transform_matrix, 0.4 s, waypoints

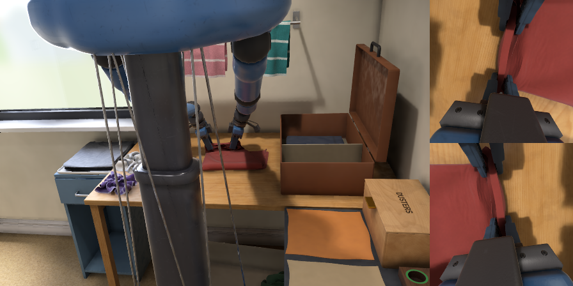R 681 -36 802, 15 32 -93, 97 14 21, 20. L 665 77 801, 23 -26 -94, -97 -13 -20, 20. Base. Camera -979 -345 1516, 90 22 -38, 20 -98 -8
right matrix: -0.194 0.969 0.154 0.681 0.937 0.136 0.322 -0.036 0.291 0.207 -0.934 0.802; gripper: 0.020
left matrix: 0.071 -0.970 0.231 0.665 -0.956 -0.132 -0.261 0.077 0.284 -0.203 -0.937 0.801; gripper: 0.020
base: 0.000 0.000 0.000

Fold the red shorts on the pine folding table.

right matrix: -0.197 0.968 0.156 0.681 0.937 0.138 0.322 -0.036 0.290 0.210 -0.934 0.801; gripper: 0.036
left matrix: 0.070 -0.970 0.232 0.665 -0.956 -0.132 -0.261 0.077 0.283 -0.204 -0.937 0.801; gripper: 0.036
